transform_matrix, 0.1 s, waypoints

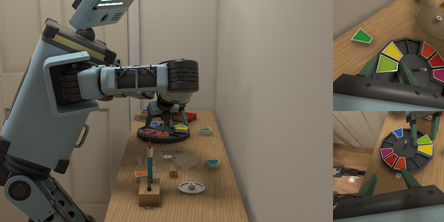R 376 30 98, -11 63 -77, 98 19 1, 68. L 509 184 37, 17 -63 -76, -97 -26 0, 63. Base. Camera -11 -1709 621, 23 94 -26, 97 -24 0
right matrix: -0.148 0.982 -0.114 0.376 0.755 0.187 0.629 0.030 0.639 0.007 -0.769 0.098; gripper: 0.068
left matrix: 0.197 -0.966 0.168 0.509 -0.729 -0.259 -0.634 0.184 0.655 0.002 -0.755 0.037; gripper: 0.063
base: 0.000 0.000 0.000

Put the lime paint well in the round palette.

right matrix: -0.155 0.981 -0.120 0.376 0.753 0.196 0.628 0.031 0.639 0.007 -0.769 0.098
left matrix: 0.194 -0.966 0.169 0.509 -0.731 -0.257 -0.632 0.184 0.654 -0.001 -0.757 0.037; gripper: 0.069
